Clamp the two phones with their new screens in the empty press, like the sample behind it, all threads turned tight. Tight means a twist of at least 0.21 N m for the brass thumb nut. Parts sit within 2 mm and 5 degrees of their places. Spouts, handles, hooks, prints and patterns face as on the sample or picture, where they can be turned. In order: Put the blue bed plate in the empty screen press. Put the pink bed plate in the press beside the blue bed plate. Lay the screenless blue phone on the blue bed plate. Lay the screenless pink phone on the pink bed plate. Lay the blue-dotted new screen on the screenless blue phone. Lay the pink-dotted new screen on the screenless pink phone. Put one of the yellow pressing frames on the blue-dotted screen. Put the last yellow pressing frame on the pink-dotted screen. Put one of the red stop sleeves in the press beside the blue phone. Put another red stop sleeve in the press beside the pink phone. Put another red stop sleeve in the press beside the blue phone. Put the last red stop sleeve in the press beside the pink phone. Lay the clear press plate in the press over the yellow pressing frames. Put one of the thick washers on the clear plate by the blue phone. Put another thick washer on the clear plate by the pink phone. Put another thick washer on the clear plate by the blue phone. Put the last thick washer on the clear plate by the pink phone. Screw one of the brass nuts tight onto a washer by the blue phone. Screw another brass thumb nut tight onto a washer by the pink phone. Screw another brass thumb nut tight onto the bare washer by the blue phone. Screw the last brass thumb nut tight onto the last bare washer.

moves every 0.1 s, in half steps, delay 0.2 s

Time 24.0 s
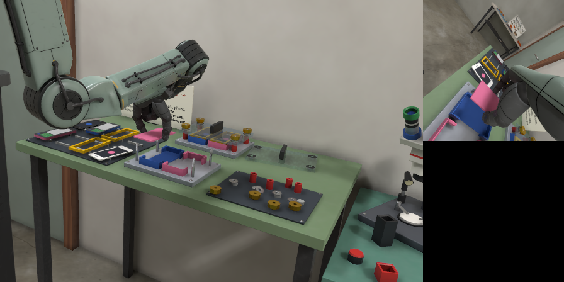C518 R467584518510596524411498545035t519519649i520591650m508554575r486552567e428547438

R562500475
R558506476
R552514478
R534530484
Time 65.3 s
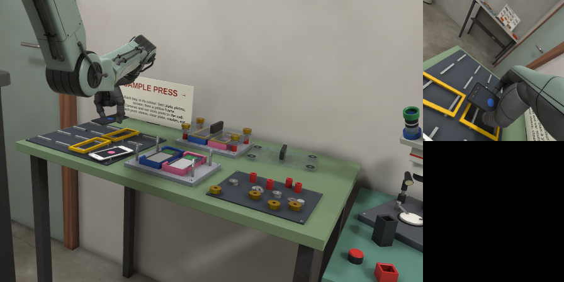C518 R425588565503600509414498552035t519518649i519591650m508553583r486549574e428539466

R549492450500498500500
R549490452500496500500
R549492452
R547494453498498500500
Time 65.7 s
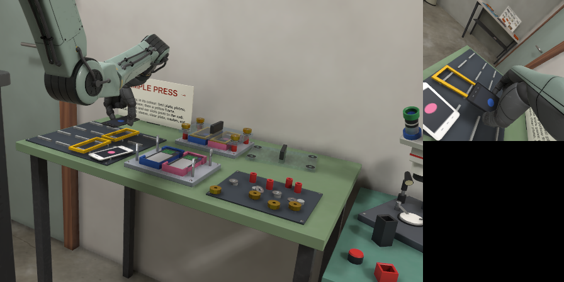C518 R436586554503600509414498550035t519518649i519591650m508553583r486549574e430541459

R547494453
R549494452498498498500
R549496452498496498500
R549498452
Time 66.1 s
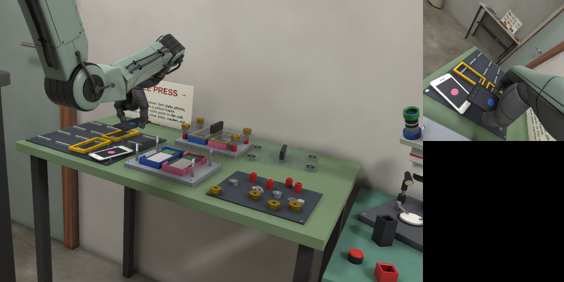C518 R446585545503600509413498549035t519518649i519591650m508553583r486549574e432542455

R549498452
R549498450498498500500
R547500451
R547502453498498500500
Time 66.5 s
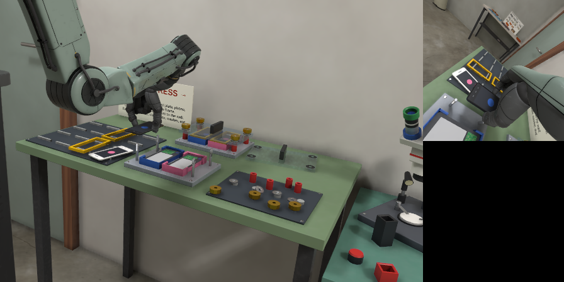C518 R458584533503600509412498547035t519518649i519591650m508553583r486549574e435543451

R545508455498498498500
R540516461500498498500
R525530473
R513540487
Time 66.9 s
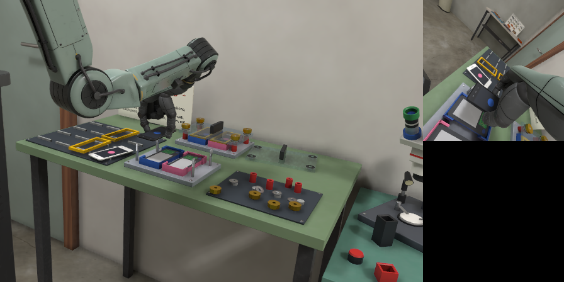C518 R469585523503600509411499546035t519518649i519591650m508553583r486549574e437543448

R506540495
R502532500
R500518500
R500508500
